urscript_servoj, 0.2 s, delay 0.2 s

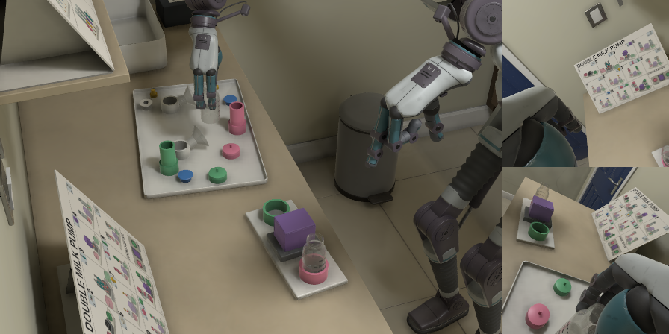R joints 119 76 -97 105 106 -50 -28, 683 -372 142, 1 2 -100, 63 78 2, 40, tips 21 27 153, 34 87 155, 9 87 154. L joints 99 56 -34 120 69 -108 46, 645 296 414, 0 0 -100, -100 0 0, 83, tips 22 14 152, 22 -126 154, 8 -54 93. Torso joints 440. Base. Camera 1371 1057 1213, -38 -67 -64, -87 50 -1
servoj([2.0716, 1.3185, -1.6885, 1.8366, 1.8572, -0.8745, -0.4971]) # right
rq_move(170) # right
set_thumb([0.021, 0.027, 0.153]) # right
set_index([0.034, 0.087, 0.155]) # right
set_middle([0.009, 0.087, 0.154]) # right
servoj([1.7318, 0.9805, -0.5898, 2.0936, 1.1966, -1.8880, 0.8034]) # left
rq_move(77) # left
set_thumb([0.022, 0.014, 0.152]) # left
set_index([0.022, -0.126, 0.154]) # left
set_middle([0.008, -0.054, 0.093]) # left
set_torso([0.440])
set_base([0.000, 0.000, 0.0000])

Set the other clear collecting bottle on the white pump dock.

servoj([2.0976, 1.2144, -1.7262, 1.9565, 1.6145, -0.8009, -0.0957]) # right
rq_move(201) # right
set_thumb([0.024, 0.048, 0.148]) # right
set_index([0.033, 0.076, 0.152]) # right
set_middle([0.009, 0.077, 0.151]) # right
servoj([1.7283, 0.9813, -0.5900, 2.0937, 1.1961, -1.8857, 0.8030]) # left
rq_move(76) # left
set_index([0.022, -0.130, 0.153]) # left
set_base([0.000, 0.000, -0.0002])
